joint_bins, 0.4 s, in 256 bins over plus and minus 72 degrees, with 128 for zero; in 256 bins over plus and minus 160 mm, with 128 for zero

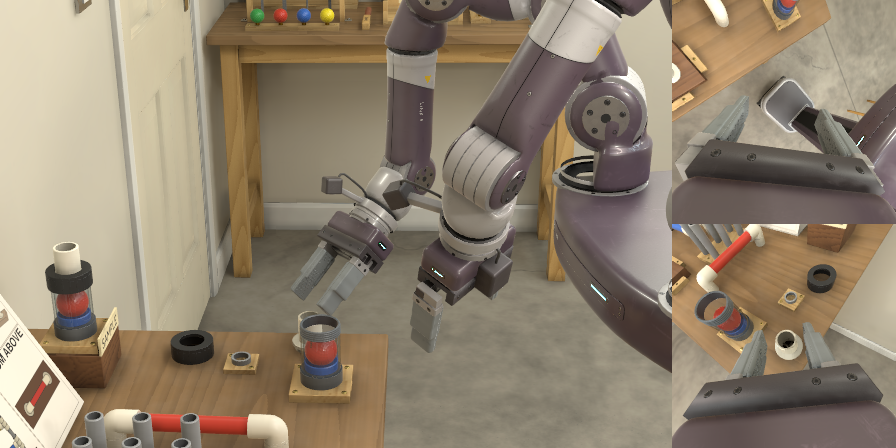R joints 19 24 49 105 129 49 2, 461 -190 79, 66 40 -64, 51 -86 -1, 52. L joints 10 5 17 125 38 44 88, 339 140 216, 1 -43 -90, -79 -56 26, 94. Torso joints 729. Camera 596 1202 789, -11 -91 -40, -99 13 -2

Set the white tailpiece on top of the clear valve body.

126 137 131 120 132 130 125 141 128 128 128 128 128 128 128 255 128
